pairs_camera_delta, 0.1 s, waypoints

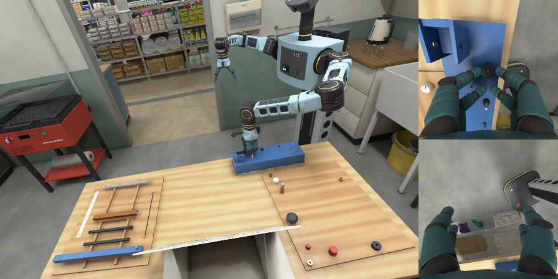R 106 -405 1404, 15 79 60, 98 -4 -18, 112, tips 19 -66 131, 19 66 131, -19 66 131, -19 -66 131. L 201 49 1046, 14 79 60, -16 -58 80, 19, tips 19 18 131, 19 -17 131, -19 -10 129, -19 11 129. Base. Camera 770, -14 -79 -60

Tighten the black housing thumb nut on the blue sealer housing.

R: position x=+0 y=+0 z=+0 rotation rx=+0.0 ry=+0.1 rz=+0.3 index index_x=+0 index_y=+0 index_z=+0 | L: position x=+0 y=+0 z=+1 rotation rx=+0.0 ry=+0.2 rz=+0.1 grip=-14 thumb thumb_x=-1 thumb_y=-2 thumb_z=+0 index index_x=+0 index_y=+2 index_z=+0 middle middle_x=+0 middle_y=-5 middle_z=+2 ring ring_x=+0 ring_y=+4 ring_z=+1 | base forward=+0 left=+0 turn_left=+0.0
